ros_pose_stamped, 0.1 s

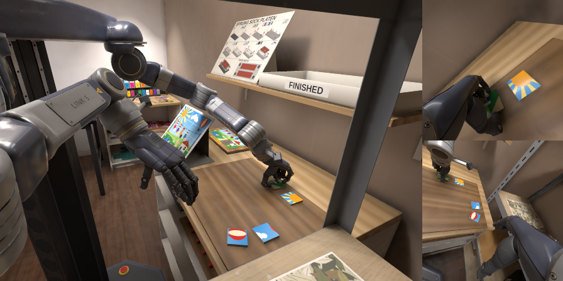R 343 -81 174, 0 0 -100, 100 0 0, 96, tips 15 -12 123, 21 106 124, 4 106 125, -13 107 122, -28 104 102. L 594 254 9, 0 0 -100, -80 -60 0, 30, tips 16 -16 108, 16 -78 109, 6 -44 74, -10 -40 66, -21 -39 59. Base. Camera 535 -444 458, -23 89 -39, 97 26 1
right_pose: {position: {x: 0.3433, y: -0.0807, z: 0.1743}, orientation: {x: -0.707, y: -0.707, z: 0.001, w: 0.001}}
right_gripper: {position: 0.0960}
right_thumb: {thumb_x: 0.0150, thumb_y: -0.0120, thumb_z: 0.1231}
right_index: {index_x: 0.0211, index_y: 0.1057, index_z: 0.1242}
right_middle: {middle_x: 0.0039, middle_y: 0.1063, middle_z: 0.1253}
right_ring: {ring_x: -0.0125, ring_y: 0.1067, ring_z: 0.1216}
right_little: {little_x: -0.0281, little_y: 0.1044, little_z: 0.1022}
left_pose: {position: {x: 0.5945, y: 0.2539, z: 0.0089}, orientation: {x: -0.894, y: 0.448, z: 0.002, w: 0.001}}
left_gripper: {position: 0.0302}
left_thumb: {thumb_x: 0.0157, thumb_y: -0.0160, thumb_z: 0.1079}
left_index: {index_x: 0.0157, index_y: -0.0782, index_z: 0.1090}
left_middle: {middle_x: 0.0064, middle_y: -0.0440, middle_z: 0.0738}
left_ring: {ring_x: -0.0096, ring_y: -0.0401, ring_z: 0.0657}
left_little: {little_x: -0.0211, little_y: -0.0389, little_z: 0.0593}
base: {forward: 0.0000, left: 0.0000, turn_left: 0.000}

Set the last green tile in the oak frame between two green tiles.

right_pose: {position: {x: 0.3434, y: -0.0808, z: 0.1743}, orientation: {x: -0.707, y: -0.707, z: 0.000, w: 0.001}}
left_pose: {position: {x: 0.5941, y: 0.2543, z: 0.0101}, orientation: {x: -0.894, y: 0.448, z: 0.002, w: 0.001}}
left_gripper: {position: 0.0260}
left_thumb: {thumb_x: 0.0152, thumb_y: -0.0191, thumb_z: 0.1074}
left_index: {index_x: 0.0159, index_y: -0.0750, index_z: 0.1084}
left_middle: {middle_x: 0.0064, middle_y: -0.0440, middle_z: 0.0709}
left_ring: {ring_x: -0.0096, ring_y: -0.0401, ring_z: 0.0629}
left_little: {little_x: -0.0211, little_y: -0.0389, little_z: 0.0565}
base: {forward: 0.0000, left: -0.0002, turn_left: 0.000}
